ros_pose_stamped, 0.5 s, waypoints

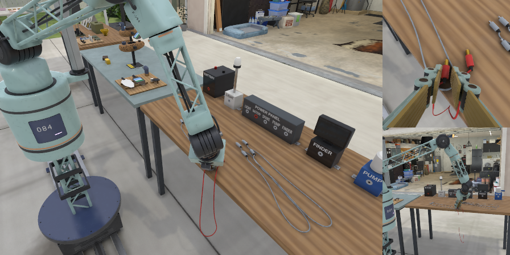R 630 521 30, -42 42 -81, 71 70 0, 21. Base. Camera 1209 23 742, -67 47 -57, 57 82 0
pose: {position: {x: 0.6297, y: 0.5213, z: 0.0302}, orientation: {x: -0.366, y: -0.877, z: -0.121, w: 0.288}}
gripper: {position: 0.0212}
base: {forward: 0.0000, left: 0.0000, turn_left: 0.000}

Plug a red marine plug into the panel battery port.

pose: {position: {x: 0.6285, y: 0.5217, z: 0.0282}, orientation: {x: -0.367, y: -0.876, z: -0.121, w: 0.290}}
gripper: {position: 0.0000}
